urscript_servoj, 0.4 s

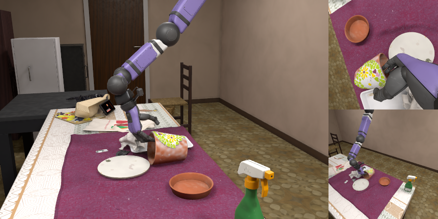R joints 33 31 28 -59 -81 33, 321 -91 134, -79 34 -50, 57 13 -81, 56, tips 15 12 122, 21 84 123, 4 82 123, -12 83 120, -27 87 105. Torso joints 524. Base. Camera 1233 679 536, -76 -60 -25, -62 79 -1
servoj([0.5755, 0.5358, 0.4944, -1.0227, -1.4108, 0.5770])
rq_move(102)
set_thumb([0.015, 0.012, 0.122])
set_index([0.021, 0.084, 0.123])
set_middle([0.004, 0.082, 0.123])
set_ring([-0.012, 0.083, 0.120])
set_little([-0.027, 0.087, 0.105])
set_torso([0.524])
set_base([0.000, 0.000, 0.0000])

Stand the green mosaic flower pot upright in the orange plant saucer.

servoj([0.5687, 0.5078, 0.4879, -0.9790, -1.4235, 0.5297])
rq_move(133)
set_thumb([0.015, 0.015, 0.122])
set_index([0.021, 0.076, 0.123])
set_middle([0.004, 0.076, 0.123])
set_ring([-0.012, 0.076, 0.120])
set_little([-0.028, 0.081, 0.106])
set_base([0.000, 0.000, 0.0002])
